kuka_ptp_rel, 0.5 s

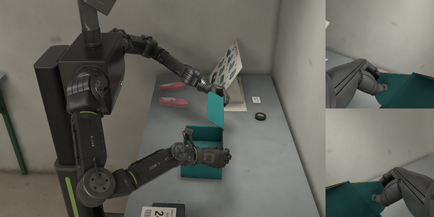R joints 18 59 -45 119 1 -26 132, 516 -158 179, 38 83 -42, 91 -42 0, 15, tips 12 24 104, 17 51 105, 3 52 105, -10 52 102, -23 57 92. L joints 31 64 -58 112 3 -15 135, 532 175 177, 30 -86 -42, -94 -33 0, 9, tips 13 -27 105, 18 -47 106, 4 -51 105, -11 -52 102, -23 -53 92. Torso joints 832. Base. Camera 435 -1170 990, -10 84 -53, 99 9 -5

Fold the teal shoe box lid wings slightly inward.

R: PTP_REL {A1 -0.08, A2 -0.24, A3 0.00, A4 0.06, A5 -0.13, A6 -0.19, A7 -0.08}
R: GRIP(0.0)
R: SET_thumb({thumb_x 0.2, thumb_y 6.6, thumb_z 0.1})
R: SET_index({index_x 0.0, index_y -7.0, index_z 0.2})
R: SET_middle({middle_x 0.0, middle_y -7.6, middle_z 0.2})
R: SET_ring({ring_x -0.1, ring_y -4.7, ring_z -0.1})
R: SET_little({little_x -0.1, little_y -8.4, little_z -0.7})
L: PTP_REL {A1 0.08, A2 -0.33, A3 -0.08, A4 -0.03, A5 0.01, A6 -0.27, A7 -0.16}
L: GRIP(0.0)
L: SET_thumb({thumb_x 0.0, thumb_y -5.1, thumb_z -1.5})
L: SET_index({index_x 0.1, index_y 4.3, index_z -1.0})
L: SET_middle({middle_x 0.0, middle_y 6.0, middle_z 0.1})
L: SET_ring({ring_x -0.1, ring_y 6.5, ring_z 0.2})
L: SET_little({little_x 0.0, little_y 9.1, little_z 0.1})
